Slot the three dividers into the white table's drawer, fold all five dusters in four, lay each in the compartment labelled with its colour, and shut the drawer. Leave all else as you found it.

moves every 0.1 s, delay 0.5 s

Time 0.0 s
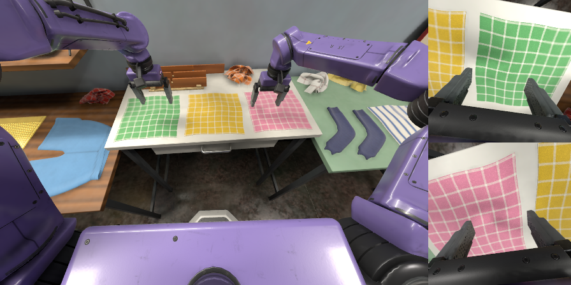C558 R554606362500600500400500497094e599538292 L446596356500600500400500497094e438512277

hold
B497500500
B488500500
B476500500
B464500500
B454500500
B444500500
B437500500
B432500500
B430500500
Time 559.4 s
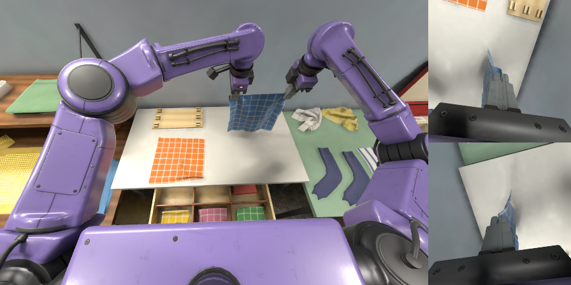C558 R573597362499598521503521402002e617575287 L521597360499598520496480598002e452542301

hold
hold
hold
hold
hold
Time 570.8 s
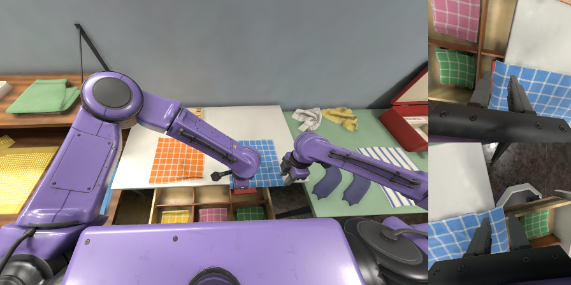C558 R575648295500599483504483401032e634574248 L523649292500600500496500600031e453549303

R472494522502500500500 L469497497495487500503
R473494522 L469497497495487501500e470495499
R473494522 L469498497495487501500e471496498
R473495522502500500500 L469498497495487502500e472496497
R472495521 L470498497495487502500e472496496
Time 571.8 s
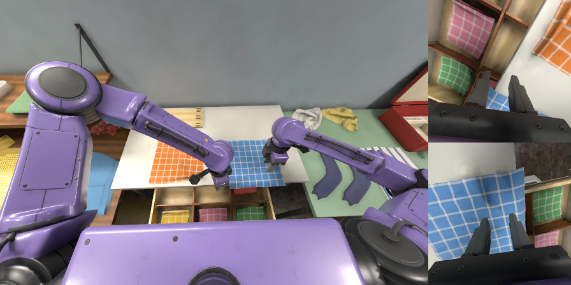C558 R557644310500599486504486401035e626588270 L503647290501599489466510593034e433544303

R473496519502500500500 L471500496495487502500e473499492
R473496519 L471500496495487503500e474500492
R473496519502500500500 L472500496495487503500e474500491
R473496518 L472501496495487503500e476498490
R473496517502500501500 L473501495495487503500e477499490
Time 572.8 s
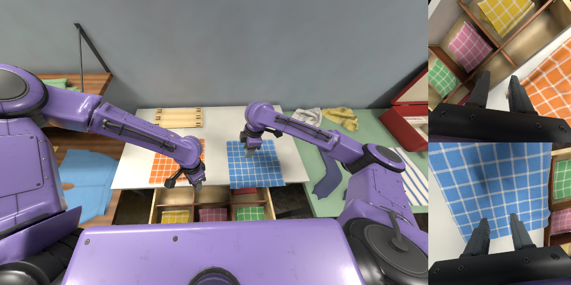C558 R537641325501599489503489401038e611592289 L481646288501597477437518575034e414542297

R473498514502500500500e475504514 L475504494495488504500
R474498514e476502513 L475504494495487504500
R474498514502500500500e475501513 L475504494495488504500
R474499513502500500500e475500512 L475504493495488505500
R473499513e474501511 L476505493495488505500
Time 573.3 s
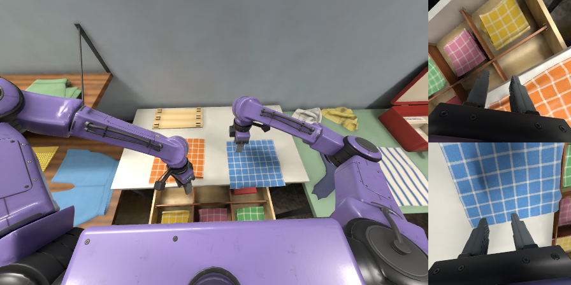C558 R526640332500600492504492400041e600593297 L470647285501595470423520560037e404542292

R473499512502500501500 L476505493495488505500
R473499512502500501500 L476506493495488505500
R474499511 L476506492495488505500
R474500511502500500503 L477507492495488506500
R474500510502500500500e473501507 L477507492496488506500
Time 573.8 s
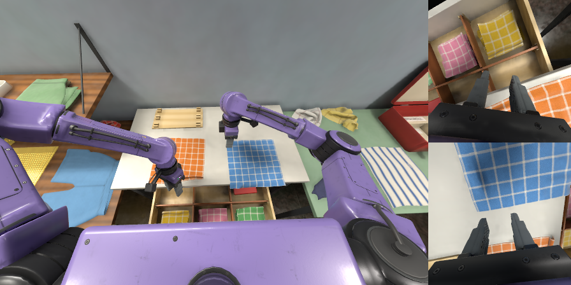C558 R516639337501600494504494400041e590594302 L460649283501593464413519545037e398542287

R473500510 L477507492496488506500
R473500510502500500500 L478507492497488506500e487503489
R473500510 L478507492498488506500e487502488
R473500509502500500500 L478507492499488506500
R474500509502500501500 L478508491500488506500
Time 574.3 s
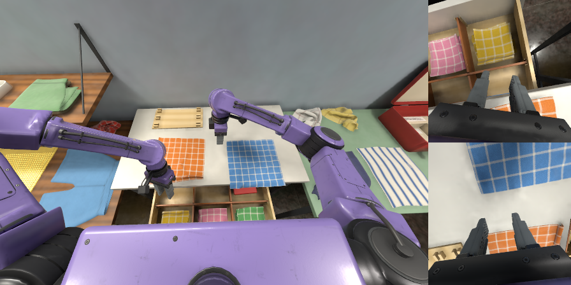C558 R505639341500600495504495400044e580593306 L451651280501591458406515529037e393543284

R474500509502500501500 L478508491500488506500
R474501509502500501500e473500501 L478508491500489506503
R474501509502500500500e472500500 L478508491500489506500
R475501508502500500500e473500499 L479509491500489506500
R481500506 L485514489502492504500
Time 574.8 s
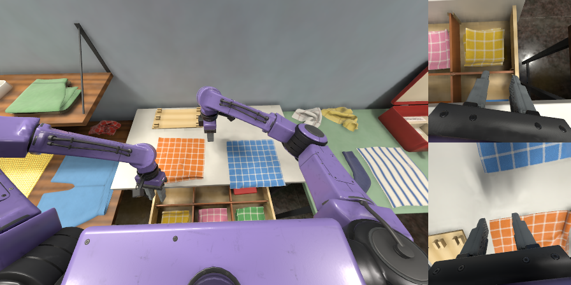C558 R495639345500600497504497400044e569593308 L442654277502590456401508513037e389543279

L492519487505495503500e497506500
L497524484507498501500
L500524484507499501500
L501518488505500500500
L501510493
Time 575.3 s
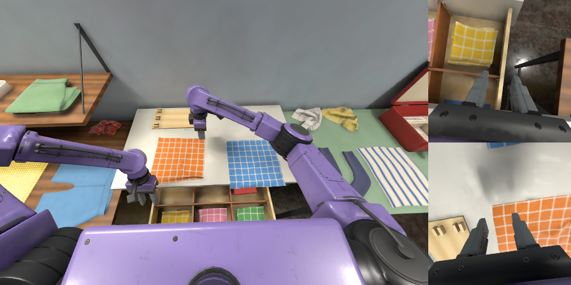C558 R486640348500600499504499400044e560593308 L435657274501590457400501499040e386543275

hold
L501501499501500500500
hold
hold
hold
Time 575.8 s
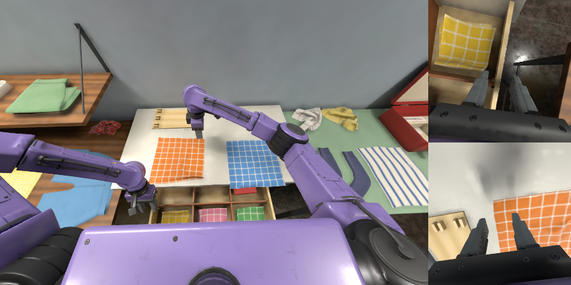C558 R484640349500600500504500400044e557592308 L433665269501593463400500496040e385546277

L500505497502500500496
L500511495504500500493
L500516492505500500500
L500518492506500500496e498514505
L500518492506500500500e496516503
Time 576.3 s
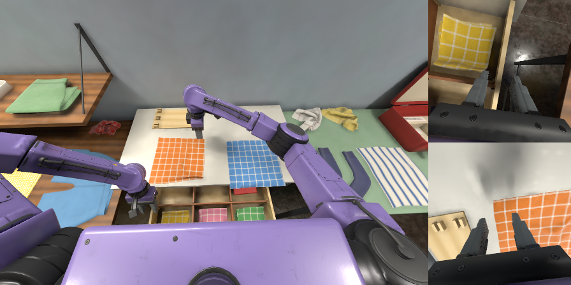C558 R484640349500600500504500400044e557592308 L434666268501593464400500496040e386546277

L501517492507500500500
L501513494
hold
hold
hold
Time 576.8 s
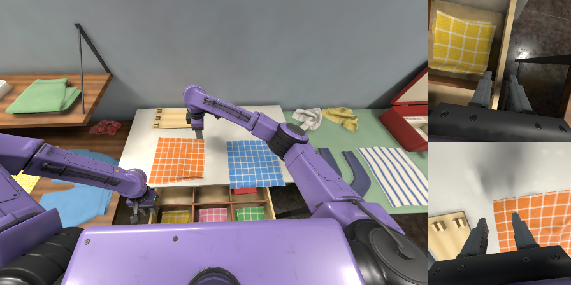C558 R484640349500600500504500400044e557592308 L433672266501595470400500496029e385550279

hold
hold
L500500500500500500496
hold
L500500500500500500496
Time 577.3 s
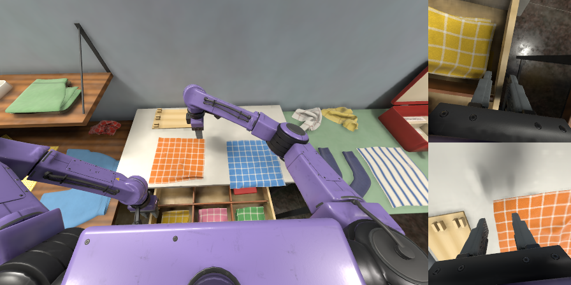C558 R484640349500600500504500400044e557592308 L434675264501597474400500496029e385553280

hold
L500499500500500500496
hold
L500499500500500500496
L500500500
L500500500500500500497
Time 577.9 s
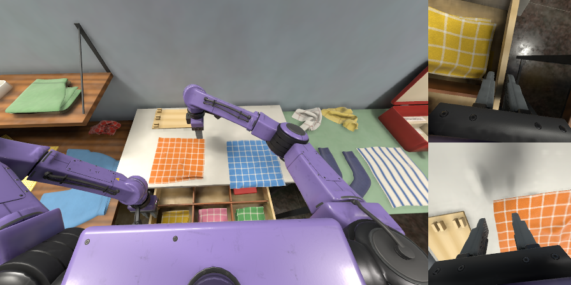C558 R484640349500600500504500400044e557592308 L434675264501597474400500496021e385553280

hold
L500500500500500500497
hold
hold
hold
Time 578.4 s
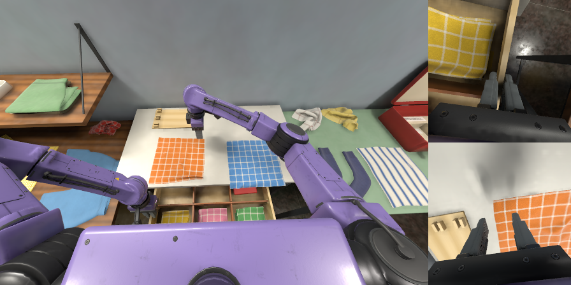C558 R484640349500600500504500400044e557592308 L434675264501597474400500496010e385553279

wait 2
B496500500
B484500500
B467500500
B453500499
B447500499
B448500499
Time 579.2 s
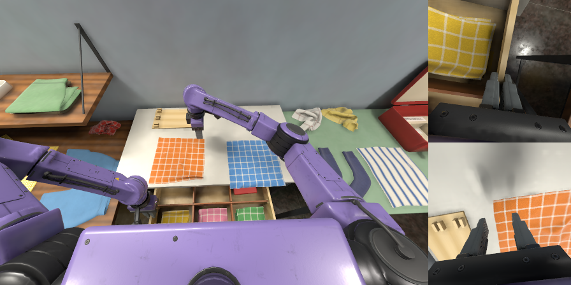C558 R484640349500600500504500400044e557592308 L434675264501597474400500496010e385553279

B457500499
B472500499
hold
hold
hold
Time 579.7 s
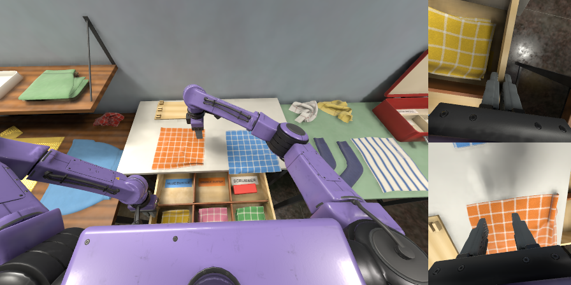C558 R484639350500600500504500400044e557592310 L434675265501597474400500496010e385553281

R500501501 L500500502
hold
hold
hold
hold
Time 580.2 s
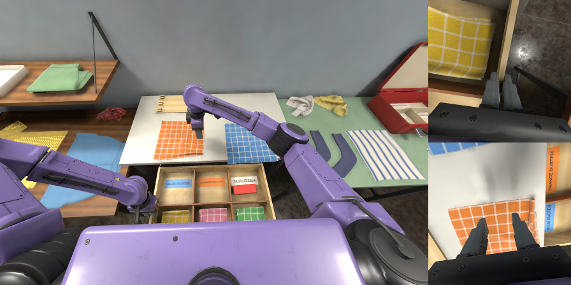C558 R484640349500600500504500400044e557592308 L434675264501597474400500496010e384553279

hold
hold
L500500499500500500508
hold
hold
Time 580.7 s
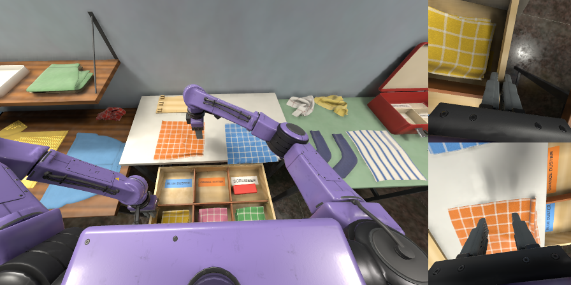C558 R484640349500600500504500400044e557592308 L434675264501597474400500496010e385553279

hold
L500500500500500500518
hold
hold
hold
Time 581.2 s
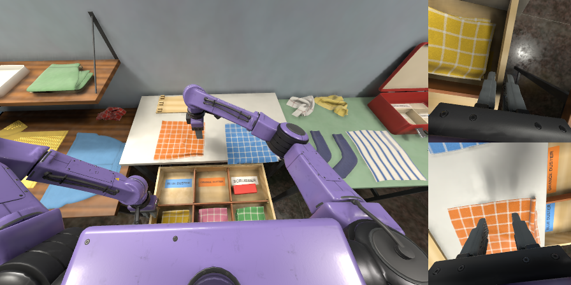C558 R484640349500600500504500400044e557592308 L434675264501597474400500496018e385553279

L500497502
L500490507498500500500
L500484511496500500500
L500479514495500500500
L500478516495500500500
L500477516495500500500
L500479514495500500500
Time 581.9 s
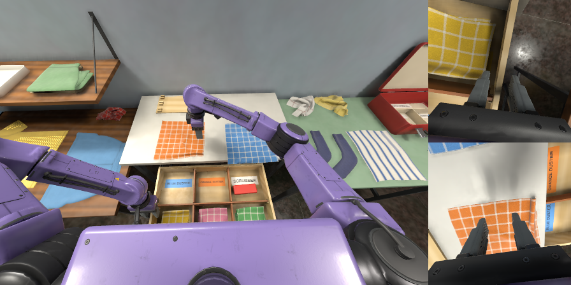C558 R484640349500600500504500400044e557592308 L434675264501597474400500496036e385553279

hold
L500492505
hold
L500499501
hold
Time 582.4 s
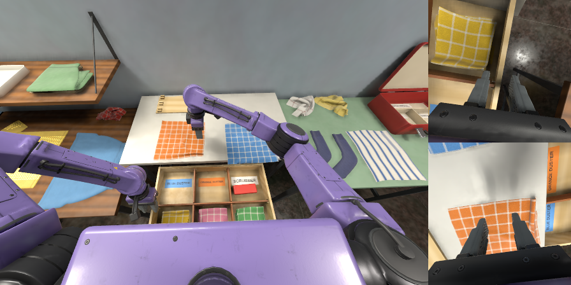C558 R484640349500600500504500400044e557592308 L433666270501595469400500496036e387544278

hold
R500501500 L500493513501507497500e494499492
R500502501500501500500 L500485526503514495500e492497487
R500503501 L499479538505521493500e491495484
R500503501 L499477541506523493503e492495486
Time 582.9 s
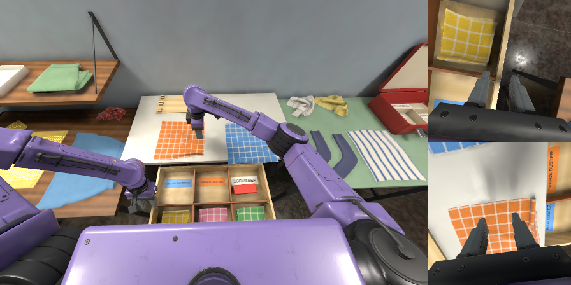C558 R484640349500600500504500400044e557592308 L433664272501594466400500496036e387543277

R500503501500501500500 L499477543506524493500e494497489
R500503501 L499478543505524493500e495499492
R500503501 L499479544505524493500e496501494
R500503501500501500500 L499480543505524494500e497502497
R500503501 L499482543506524494500
R500503501500501500500 L499483543506525495500
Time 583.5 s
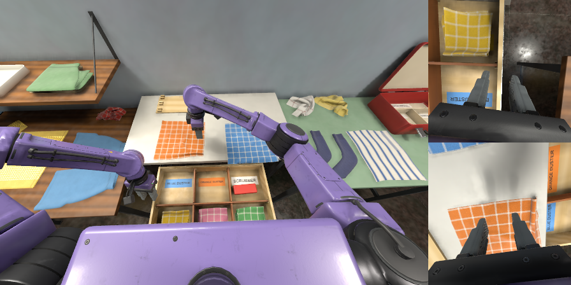C558 R484641349500600500503500400044e557593308 L433658283501596471402506517039e384541272

R500503501500501500500 L499485543506525495500
R500503501 L500487543506525495503
R500503501500501500500 L499489543506525496500e502507509
R500503501 L499491543506525496500
R500503501500501500500 L499493543506525496500
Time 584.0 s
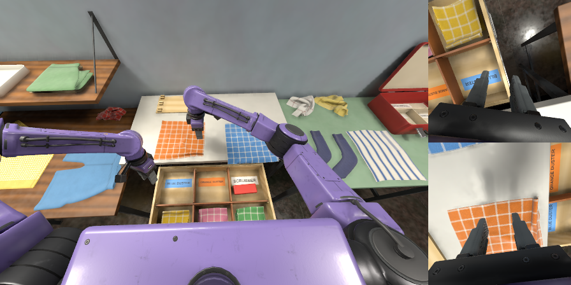C558 R484642350500600500502500400044e557593308 L433650298501597476412512545039e383541271

R500503501 L499495543506524497500
R500503501500501500500 L499496543506524497500
R500503501 L499498544506524497500
R500503501500501500500 L500499544506525498500e508512516
R500503501 L499501543506525498503
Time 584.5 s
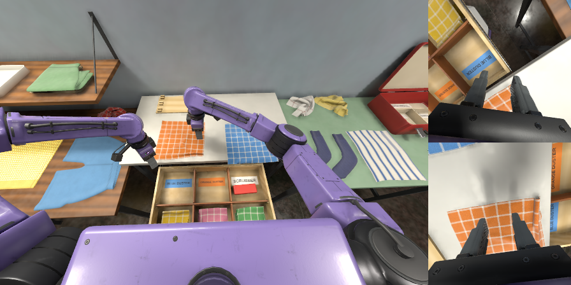C558 R484643350500600500501500400044e556593308 L432645316501599484435512575042e385544275

R500503501500501500500 L499502543506525499500
R500503501 L499503543506525499500
R500503501500501500500 L499504543506525499500
R500503501 L499505541506524499500
R500503501500501500500 L500504530505518499500
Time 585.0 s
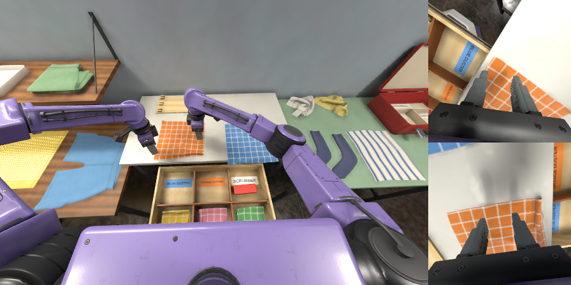C558 R484644351500600500499500400044e556594308 L432644333500600491464508593043e388548281

hold
L500501507
hold
hold
hold
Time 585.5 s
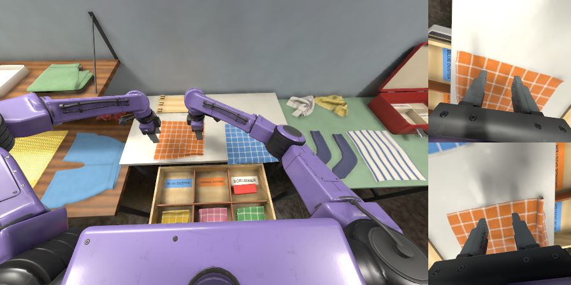C558 R484645351500600500498500400044e555594307 L432645350500600498497502600045e392552288

R501508500 L500509500
R501517499501501500500 L501517500e502510505
R501525499 L501525500500501501500e503514507
R500527499 L502527501
R500523499500501500500e498512495 L501523501500501500500
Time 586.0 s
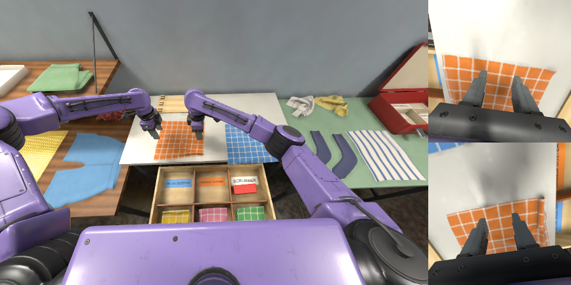C558 R484646351500600500498500400044e555594308 L432646353501600500503500600045e393553288

R500517499 L501517500
R500511499 L500511500
R500508499 L500509500
R500506500
hold
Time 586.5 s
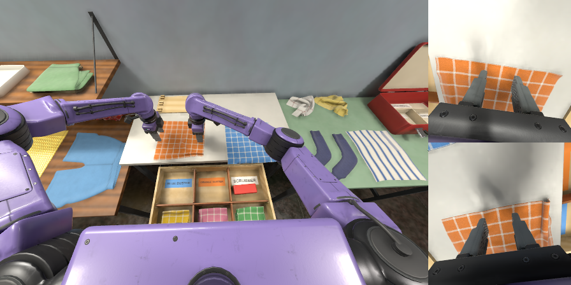C558 R484653351500600500497500400044e555597306 L432653353500600500503500600045e394557291

hold
R500502500500500500492 L500502500500500500490
hold
hold
hold
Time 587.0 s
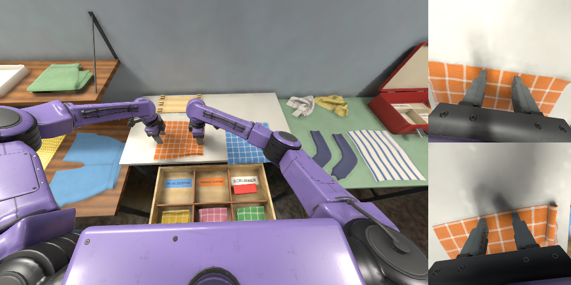C558 R484657351500600500496500400044e555599306 L432657353500600500504500600045e395559291

R501502501500500500490 L500502500500500500492
hold
hold
hold
hold
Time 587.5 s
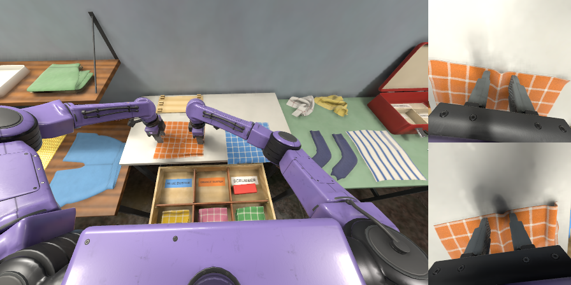C558 R484657351500600500496500400036e554599306 L432657353500600500504500600035e395559292

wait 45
R500502501500500500492 L500502500500500500490
hold
hold
hold
hold
hold
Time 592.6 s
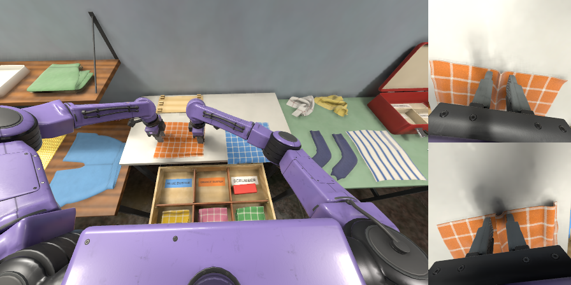C558 R484657351500600500496500400025e555599306 L432657353500600500504500600026e395559292

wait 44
R500502500500500500491 L500502500499500500492
hold
hold
R501502501
hold
R501502501500500500495 L500502500500500500495
R501502501500500500495
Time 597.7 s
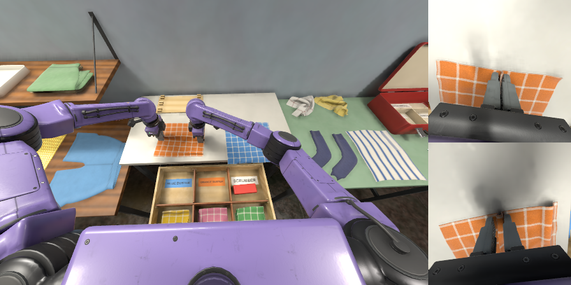C558 R484657351500600500496500400009e554599306 L432657353500600500504500600008e395559292

hold
hold
hold
hold
R502493497 L501493496
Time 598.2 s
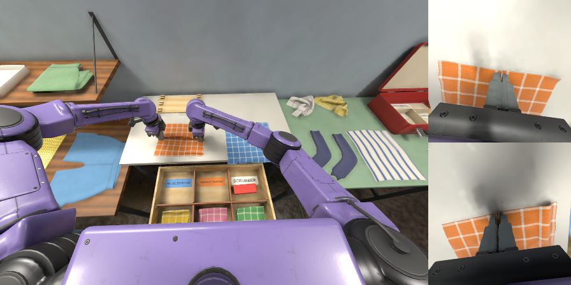C558 R484657351500600500497500400007e555599306 L432657353500600500504500600002e395559292

R503484494 L502484492
R504476491e512494503 L504476489500499499500
R504471489500499500500e512493503 L505471487
R505471488 L505470486
R505471489 L504470487500499500500
R505471490499499500500 L504471487
R505472488 L505473486
R509476482499498500500e516491503 L509477480499498500500e493488487
R513482475e522496501 L513481473e492489487
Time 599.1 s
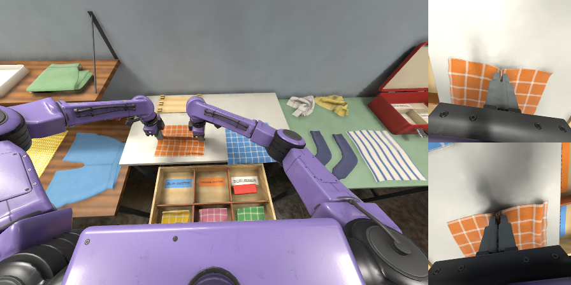C558 R485651348500600500497500400007e558598306 L433652350500600500503500600002e393555289

R516486470500498500500e526498499 L516485468e492490486
R518487468e527496499 L518487465500498500500e493489486
R519488467500498500500e527495499 L518488464e494489487
R519488467e526494498 L518489464499498500500e495489488
R518489467e525493498 L518489464e496490489
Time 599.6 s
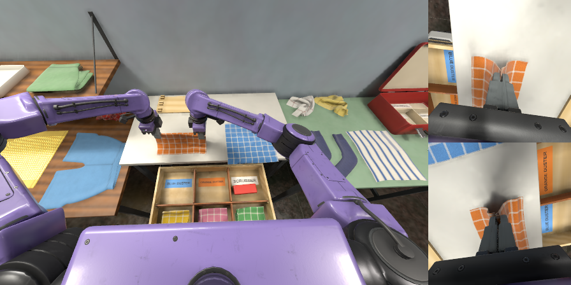C558 R487640343500600500498500400007e565593308 L435640344501600500502500600002e389548282

R518489467499498499500e524492498 L518489464499498500500e497490489
R518489467e523491497 L518488464e498490489
R518488467499498499500e522491497 L518488464e498489489
R518488467 L518488464500499500500e499489490
R517491468499498500500 L517491465499498500500e500490492
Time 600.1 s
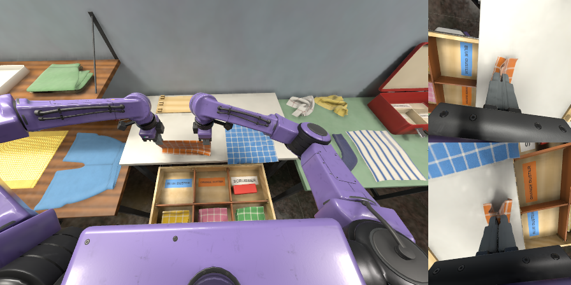C558 R494635331499600501501501400007e575591308 L442635330501600501499499600002e387544277

R513502475 L512501473e501496498
R508514484 L507514483499499500500e502502504
R503525491 L503525491e503507510
R501528498 L501529497e503510512
R500522509 L500522509
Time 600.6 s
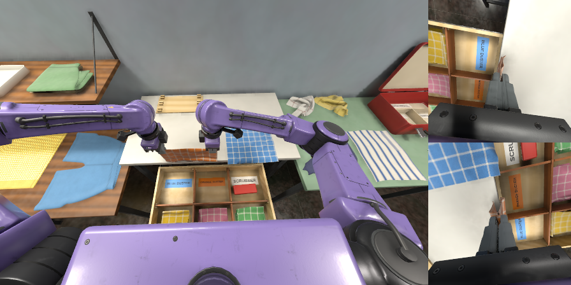C558 R501630318500600500503500400007e584588306 L449630317500600501498499600002e386540273

R499514521 L499513521
R499506531 L499505531
R499503536e492503502 L499502537
R499501538e491503502 L499502539
R499501538e490504502 L499501539
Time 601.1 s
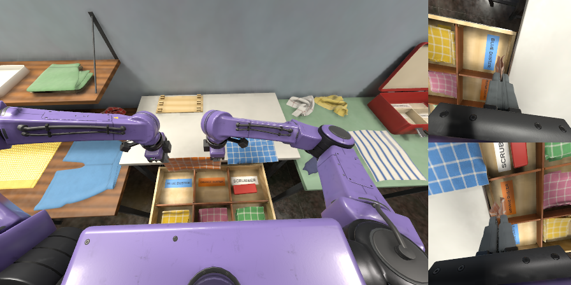C558 R504636313500600500504500400007e586593304 L452636311500600499496501600002e387541276

R498501538e489501503 L499501538
R499502538e488501503 L498502537
R498506535e487504502 L499506534
R499510531e488508500 L499511531
R499515528 L499515528
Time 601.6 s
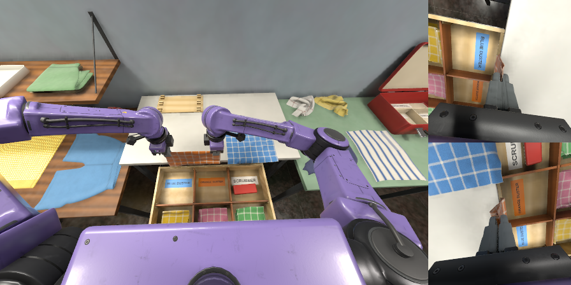C558 R503639325500600499504499400007e583594305 L451639323500600499497501600002e391543282

R499517526 L499516527
R499518526 L499517526
R499518526 L499517526
R499518526e486508499 L499518526e511517514
R499517525e485508499 L499517526e511518513
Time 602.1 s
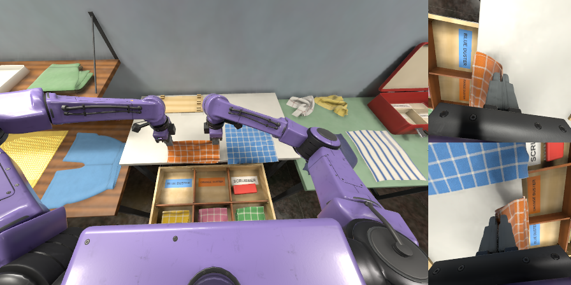C558 R503641338500600499504499400007e579596305 L451641336500600499497501600002e396546288

R500516523e486508499 L499516524
R499515521 L499515522
R499514520 L499514519
R499514519 L499513518
R499513519 L500513518
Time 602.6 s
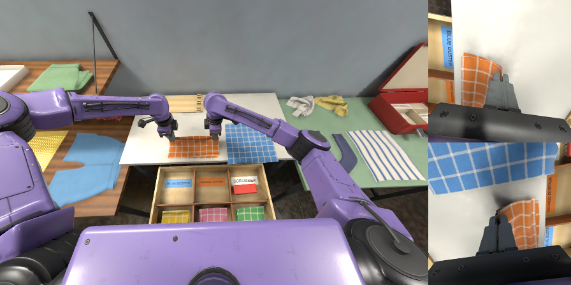C558 R502648349500600499504499400007e573598305 L450648347500600499496501600002e401552294

R500512518 L500512518
R500509513 L500509513
L500505508
hold
hold
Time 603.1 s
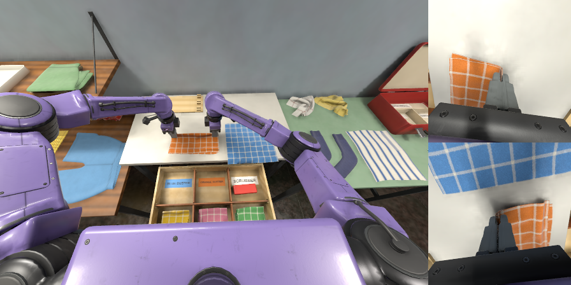C558 R502653357500600499504499400007e567600306 L450653355500600499497501600002e405558298

hold
R500500503501500500507 L500500503500500500515
R500500506500500500520 L499500506500500500524
R499500508 L499500508
R499500509500500500533e491500500 L499500509500500500514
